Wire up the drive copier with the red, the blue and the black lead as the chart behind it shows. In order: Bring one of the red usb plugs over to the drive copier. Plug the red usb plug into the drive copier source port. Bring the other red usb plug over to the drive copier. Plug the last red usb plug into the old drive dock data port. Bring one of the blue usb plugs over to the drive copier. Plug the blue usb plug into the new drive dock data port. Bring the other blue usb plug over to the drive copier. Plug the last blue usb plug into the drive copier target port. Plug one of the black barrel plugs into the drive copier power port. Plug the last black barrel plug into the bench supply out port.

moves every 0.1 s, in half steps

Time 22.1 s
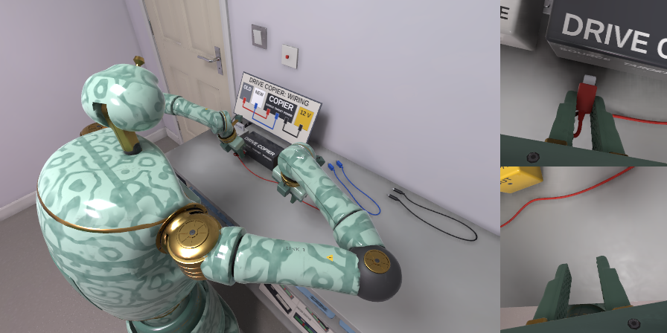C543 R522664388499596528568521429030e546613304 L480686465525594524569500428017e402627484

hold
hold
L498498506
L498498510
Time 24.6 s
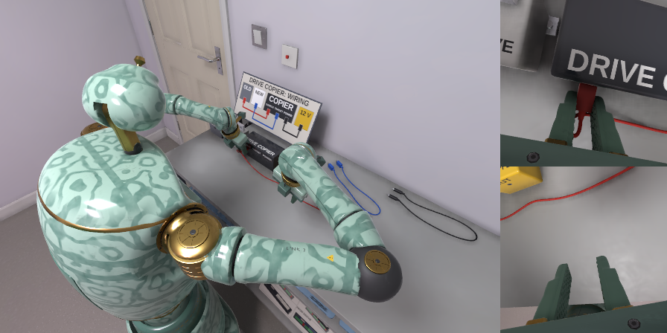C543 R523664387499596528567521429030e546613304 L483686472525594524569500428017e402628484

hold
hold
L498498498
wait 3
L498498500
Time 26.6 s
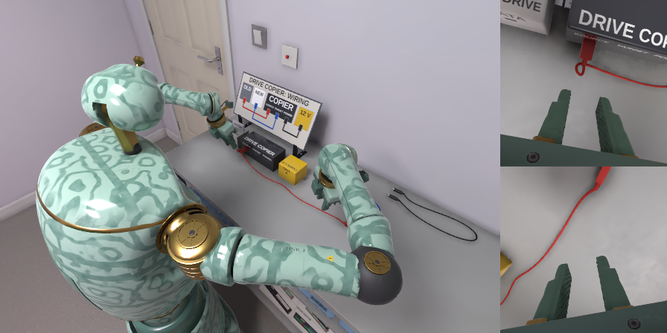C543 R551669382499599514513514402030e546613303 L471669460526596510569489428030e393619486

R607532481484572506500 L442466444478502499500
R591544485484570504500 L451476454482502499500
R572556486484566502500 L465482465486502500500
R552554492488554500500 L479488477490502500500
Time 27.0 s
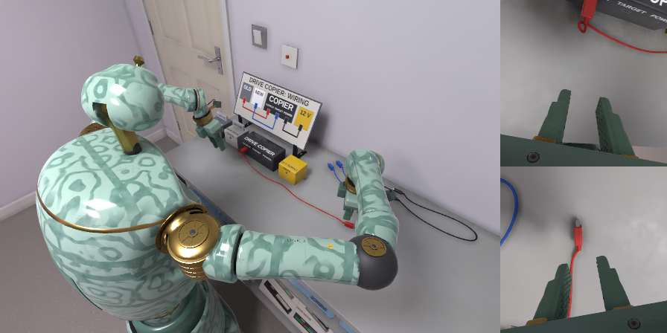C543 R569679379500600501463501407030e547615309 L462664451528596499568480429030e384616486

R534542495492540498500
R518526497496524498500
R508510498498510498500
L498500498
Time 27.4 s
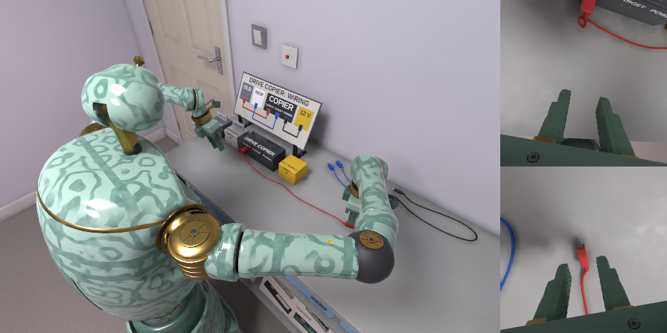C543 R573684378501600498450499414030e547617313 L462663451527596498567479429030e383616486

hold
hold
R502506496
R508518492502500500500
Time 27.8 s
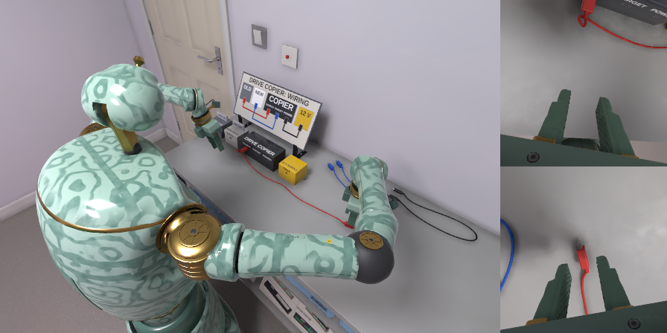C543 R573685378501600498450499413030e547617313 L462663451527596497567479429030e383616486

R512532492
R512540492502500500500
R506538494502500500500
R502526498
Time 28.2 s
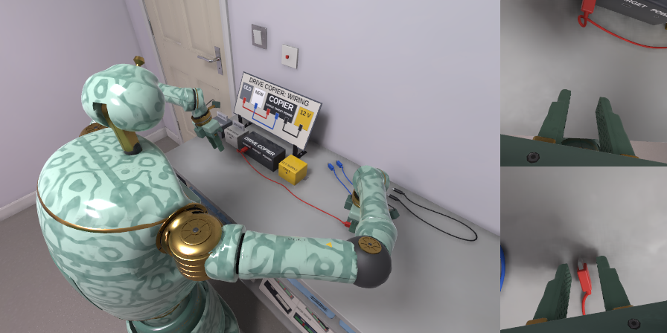C543 R576693377500600500450500414030e547621312 L462664451527596497567479429030e383616486

R500514500
hold
hold
R498500500500500500470
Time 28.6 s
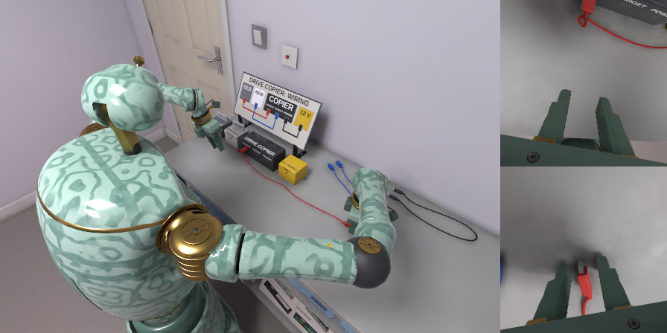C543 R576695377501600500450500414030e547622312 L462663451527596497567479429030e383616486

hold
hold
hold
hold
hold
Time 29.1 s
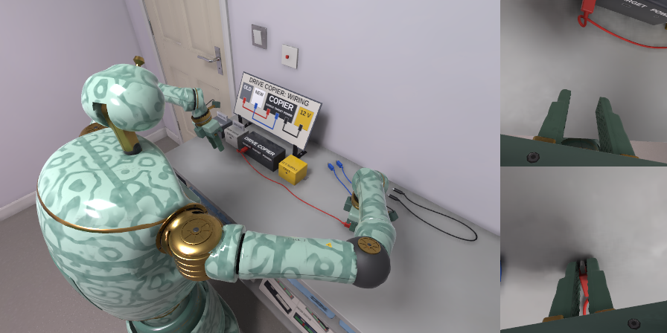C543 R575695377500600500450500414010e547622313 L462663451527596497567479429030e383616486

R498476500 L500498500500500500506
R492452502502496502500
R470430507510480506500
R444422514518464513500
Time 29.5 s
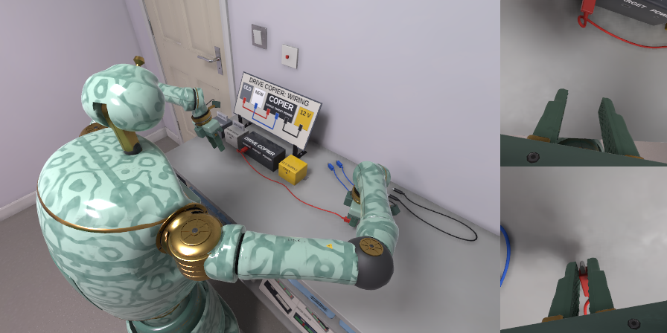C543 R573686378499600503455502411011e547619310 L462663451527596497567479429036e383616486

R423424522522454515500
R411436525526448515500 L500500496
R401458529528448515500e495496476 L515502480496498492500
R393482531528450513500e496504484 L533504459490498484500
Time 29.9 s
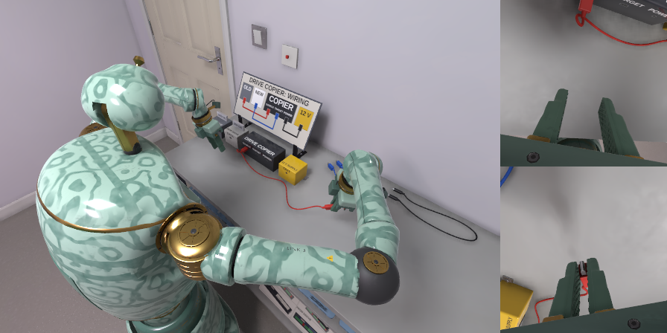C543 R555673383485597518489517402010e546616303 L463664449530595496567477430036e384616486

R389496533530450509500 L554506436485498476500
R387500535532452509500 L571508418481496467500
R391500539534452507500 L579508408479496463500
R393502547536454505500 L579506404479496463500
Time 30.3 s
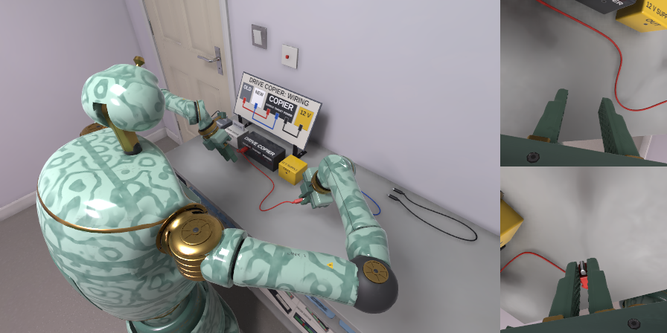C543 R531672391470590531522538410010e546620301 L477666433549586486562454436036e393625485

R402504563538458503500 L575506408479494463500
R416506575540462503500 L569506416479494465500
R426506578538466503500 L554504436483494473500
R434504572536474501500 L537502455487496482500
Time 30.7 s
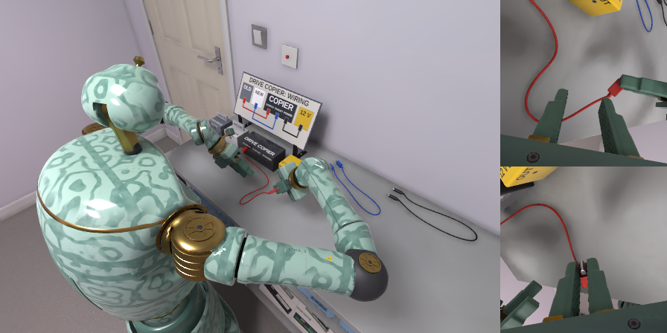C543 R513674406457579544544561434010e546628310 L492667416567570477552433447036e406638481

R448504556528482501500 L519500475
R463502539520488501500 L504498490498500494500
R479502519
R492500506504500500500
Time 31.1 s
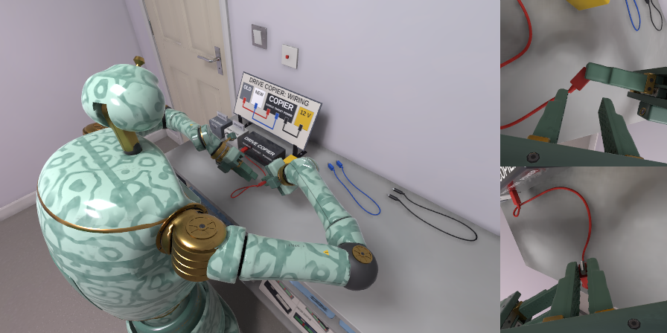C543 R504675415452572551550570448010e546633316 L494667413571566476549429449036e407642479

L500500500
hold
hold
L500502502504508496500
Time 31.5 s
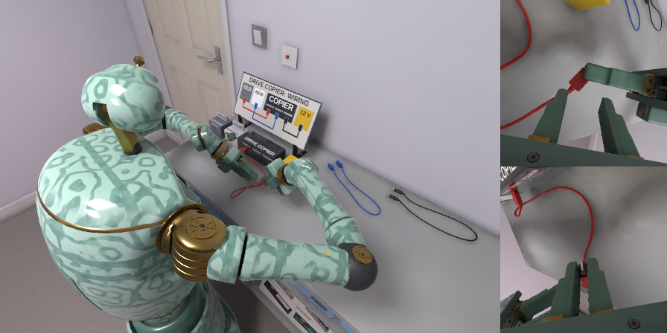C543 R504675415452571551549570448010e546634316 L494667413571566475548429448036e407642479

L500504502508516492500
L500506502512522488500
L500508504514524486500
L500508504514524484500
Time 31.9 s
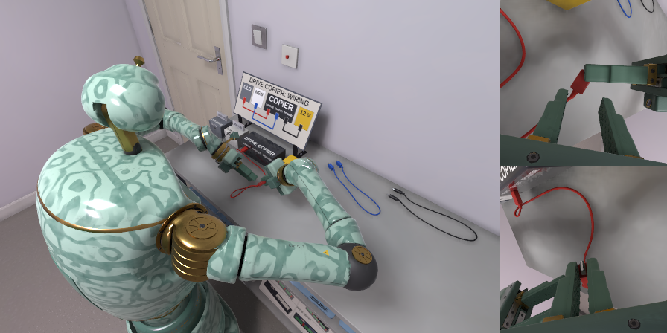C543 R504675415452571551549570448010e546634316 L494669414572562470532431435036e403643480

L498506504514524484500
L498506504517524482500
L502510502517522481500
L512516496515520482500
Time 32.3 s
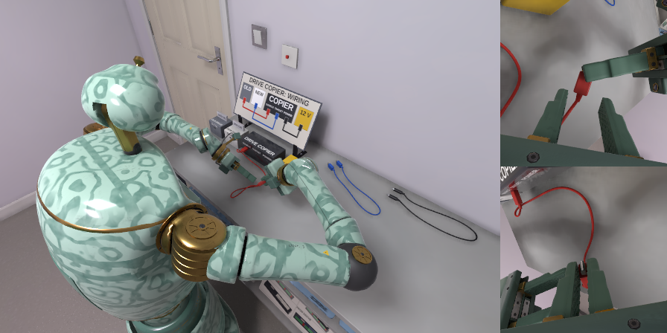C543 R504675415452571551549570448010e546634316 L495671414574556464511436424036e399644480

L522522491512516486500
L524520487
L520516489502502498500
L512508492
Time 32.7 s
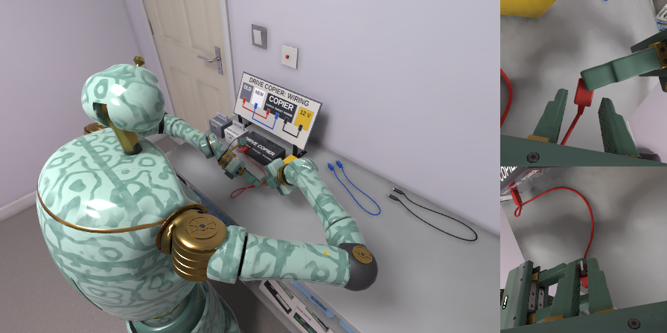C543 R504675415452571551549570448010e546634316 L500675412575554462503440420036e402647478

hold
hold
hold
L498500500500500500464
hold
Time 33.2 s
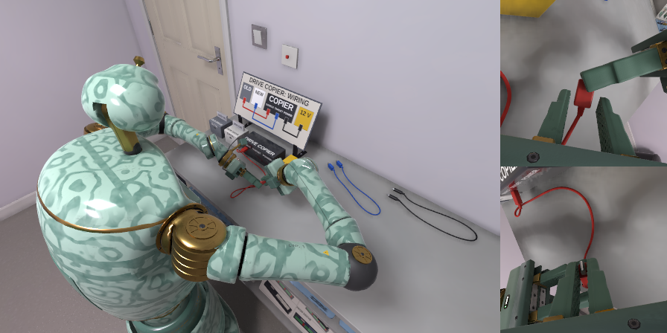C543 R504675415452571551549570448010e546634316 L500676412575554462504440420018e402647478

hold
L500496498
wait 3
R498500500500500500520
hold
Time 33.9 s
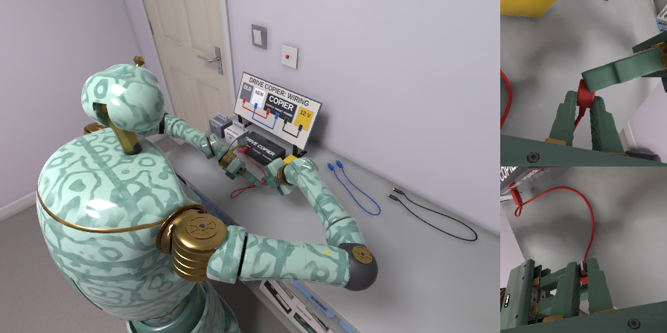C543 R504674415452571551549570448021e546633316 L500675412575554462504439420017e403647478

hold
R500500500
R506490494
R517474482
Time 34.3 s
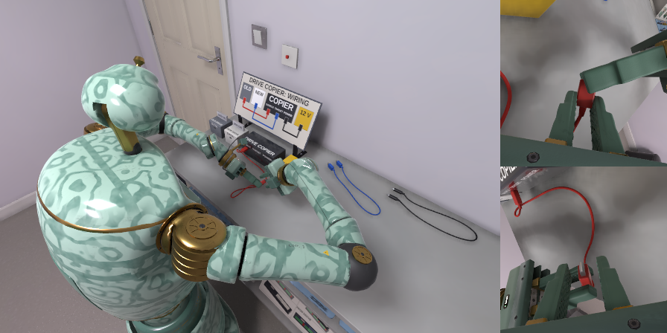C543 R505674415452571551549570448030e546633316 L500675412575554462503439421017e403647478

R529464463496502492500
R540464439485504478500
R544468427477506465500 L490498510500500502500
R544478423471508457500 L475498531502498506500
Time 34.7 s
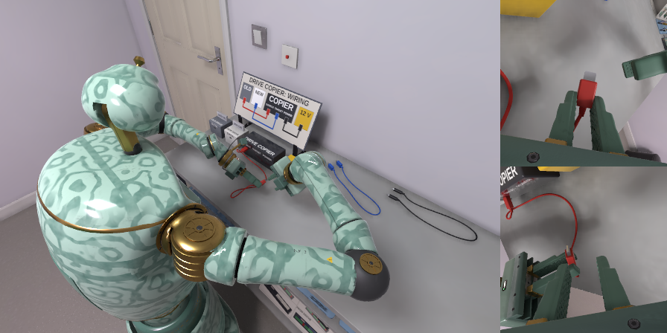C543 R513667403465582546557557441030e546624307 L499675413575555462504439420017e402647479

R540486429471508455500 L454500559506498512500
R534490439475506461500 L437500582507496520500
R527494453481504469500 L427498596509494524500
R521496465485502478500 L423498600511494524500
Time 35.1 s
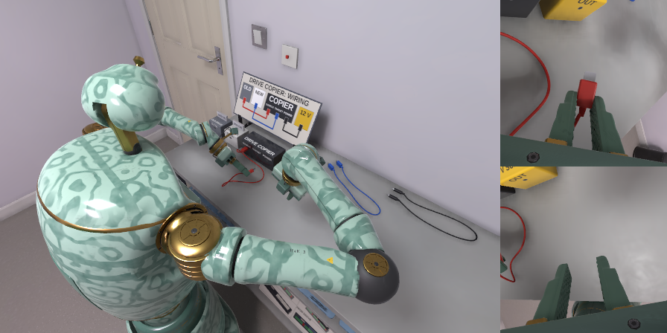C543 R521664390492595532566529431030e546616304 L487675429568565467514445418017e387635484

R513496476490500486500 L421500602511492524500e416438507
R504498490494500492500 L421500604511490522500
L423498604513488522500
R498500500500500500500 L421500604513486524500
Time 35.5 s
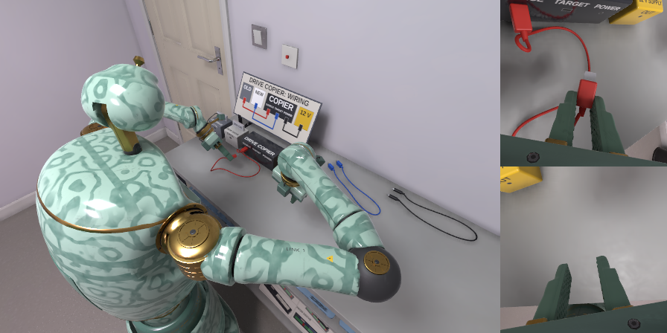C543 R522664387499596527568521429030e546614304 L470675451559578478528455415017e369625484

L421500604513484522500
L421498604515484520500
L421498604515482520500
L423500604515482520500
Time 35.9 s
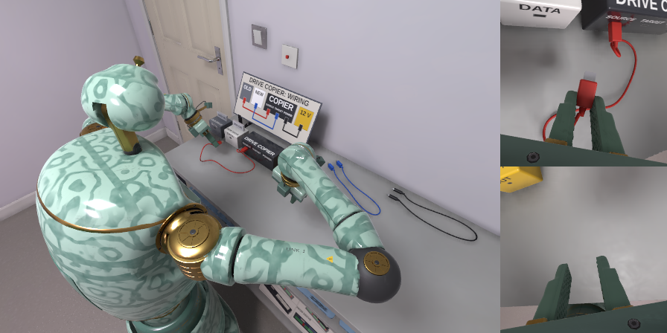C543 R522664387498596527568521429030e546614304 L454675473548587493544469416017e355620480

L423500604517480521500
L423500606517478519500
L441514598519478519500
L477536581519478517500
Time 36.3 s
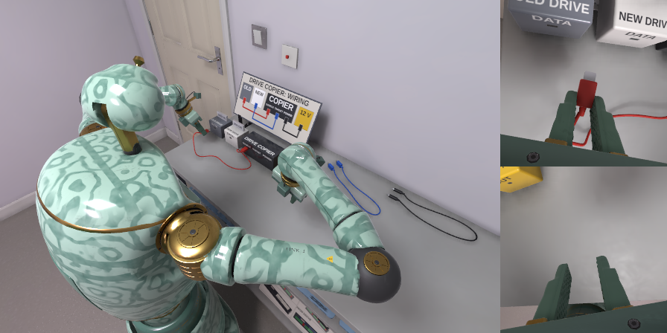C543 R522664387499596527568521429030e546614304 L439676495536593510559486421017e348619476

L508546558518480515500e541506521
Re500494498 L519540537516484510500
L515526520512490506500
hold
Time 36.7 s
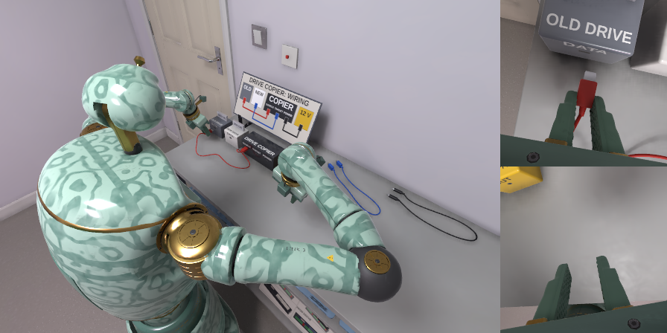C543 R523664387499596527568521429030e546614304 L441685504526594524569499427017e356620480

hold
hold
hold
hold
L500498504
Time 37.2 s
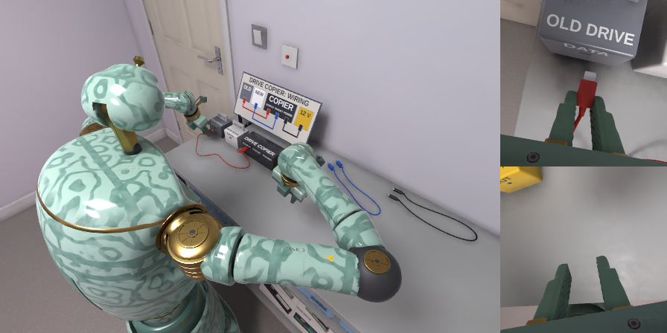C543 R522664387498596527568521429030e546614304 L441685505526593524569500427017e356621480

L500498510
L500498514
L502498514
L504498510
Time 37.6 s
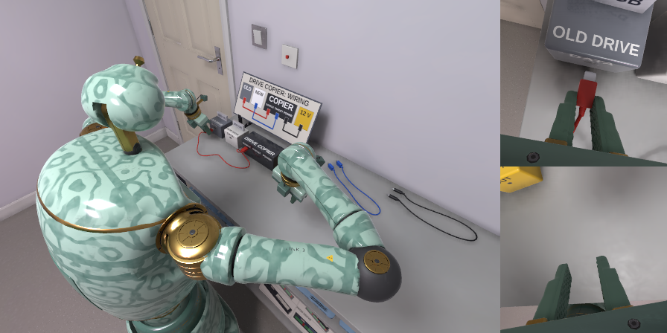C543 R522664387498596527568521429030e546614304 L442685507526594524569500427017e357621480

L504498508
L504500506
L504502506
L504502506
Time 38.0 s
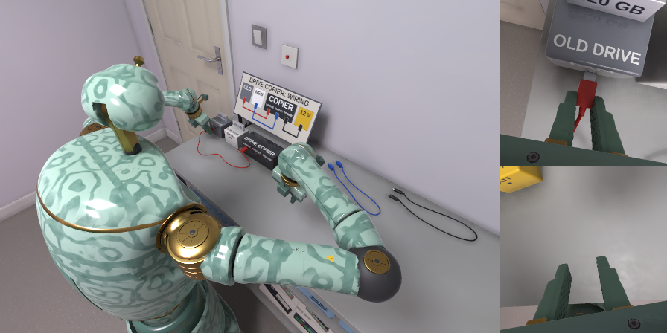C543 R522664387498596527568521429030e546614304 L442685509526594524569500427017e358621481

L506502506
L508500506
L510498508
L510498510
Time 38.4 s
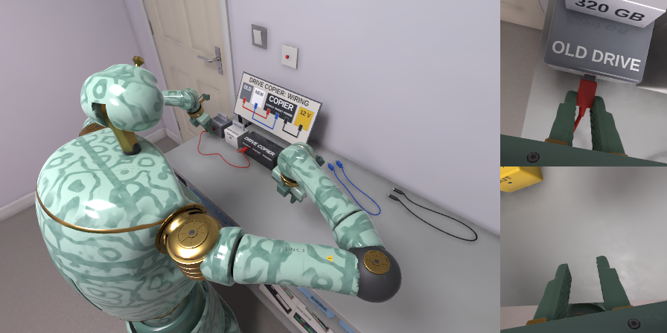C543 R522663387499596528568521430030e546614304 L444685510525594524569500427017e360621481

L510498510
L512498510
L512498512
hold
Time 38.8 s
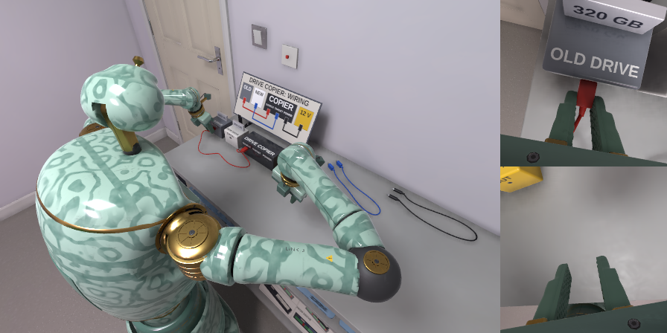C543 R522664387499596527568521430030e546614304 L444685511525594523569500428017e361621482

hold
L502498502
L496498496
L496498496
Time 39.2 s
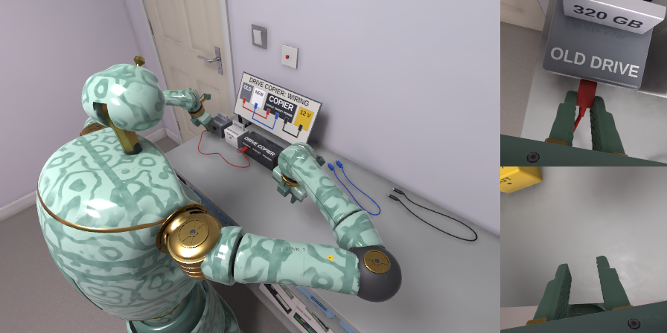C543 R523664387498596527568521429030e546614304 L444685511526594525569500428017e361621482

hold
hold
L498498498
hold
L498498498
hold
L498498498
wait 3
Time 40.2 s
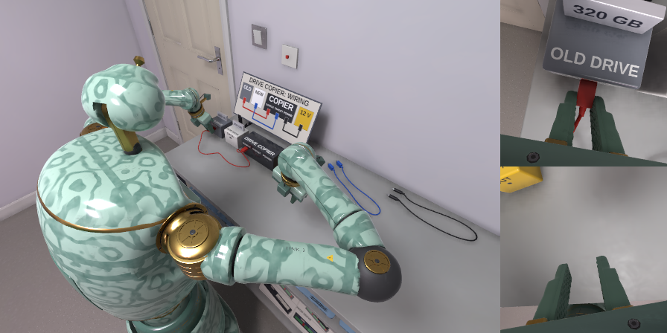C543 R522664387498596527568521429030e546614304 L444685511526593524569500428017e361621482

L498498498500500500513
hold
hold
hold
L498496498
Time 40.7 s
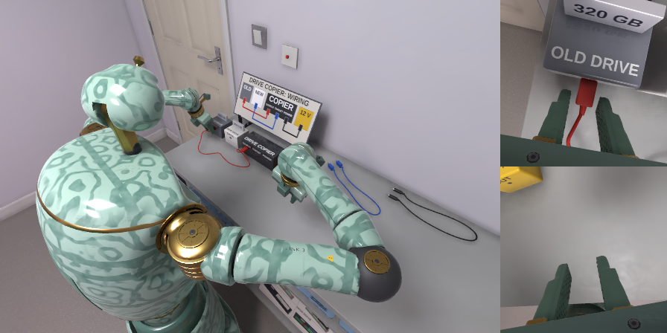C543 R522664387498596527568521429030e546614304 L444685511526593524569500428030e360621482

L492480494
L484462486496500500500
L471444473486500504500
L461434461472500509500
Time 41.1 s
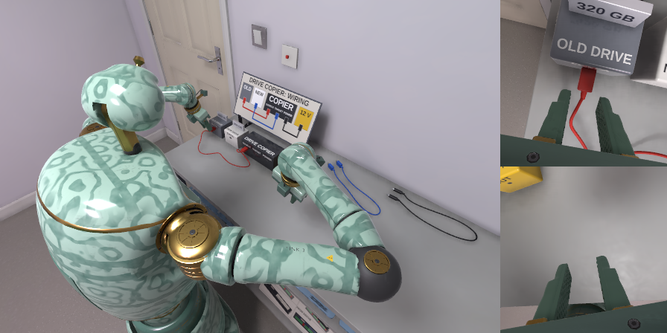C543 R522664387498596527568521429030e546614304 L441678507525595520569497428030e357619480

L453434455460502513500
L451440452456504513500
L459452461462506511500
L471468473472506507500
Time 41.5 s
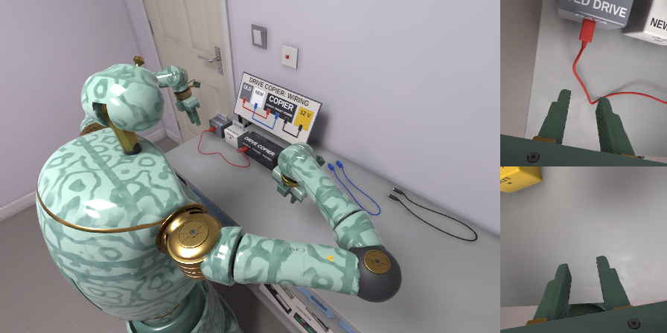C543 R522664387498596527568521429030e546614304 L431665498517598492568482429030e354615479

L486484486484502506500
hold
hold
hold
